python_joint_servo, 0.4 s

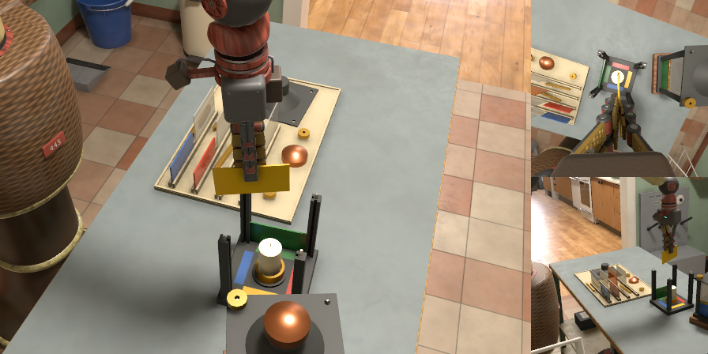R joints 6 24 21 78 3 54 -39, 695 -61 292, 5 3 -100, 51 -86 0, 2. Torso joints 325. Base. Camera 977 -569 881, -31 62 -72, 88 47 2
arm.servo_j([0.109, 0.426, 0.371, 1.359, 0.045, 0.936, -0.673])
arm.gripper.move(0.002)
torso.move(0.325)
base.move(0.000, 0.000, 0.000)

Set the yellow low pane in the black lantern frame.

arm.servo_j([0.157, 0.513, 0.360, 1.277, 0.041, 0.909, -0.461])
arm.gripper.move(0.000)
